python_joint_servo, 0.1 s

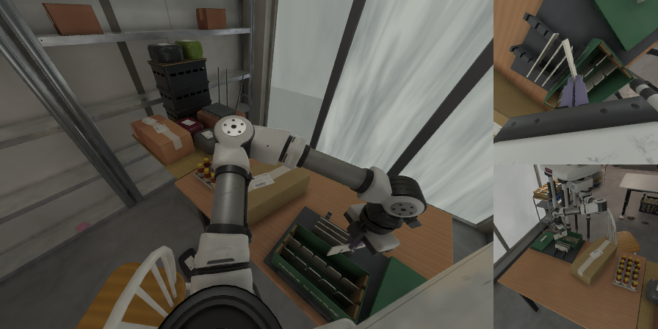R joints 14 107 91 123 76 80 -37, 334 -390 181, 0 0 -100, -99 15 0, 2. Torso joints 621. Base. Head -21 41. Camera 249 -30 670, 70 -26 -66, -35 -94 0
arm.servo_j([0.242, 1.874, 1.584, 2.150, 1.322, 1.398, -0.644])
arm.gripper.move(0.002)
torso.move(0.621)
base.move(0.000, 0.000, 0.000)
head.move(-0.358, 0.722)

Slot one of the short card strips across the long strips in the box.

arm.servo_j([0.248, 1.899, 1.578, 2.205, 1.304, 1.380, -0.874])
arm.gripper.move(0.000)
torso.move(0.620)
head.move(-0.356, 0.722)
